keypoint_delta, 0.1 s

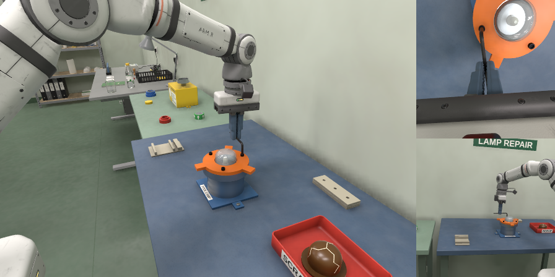R 65 284 625, -2 100 0, -97 -2 -24, 4. Camera 419, -2 42 91, 100 4 0

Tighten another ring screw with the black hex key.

R506500501499500498507501505
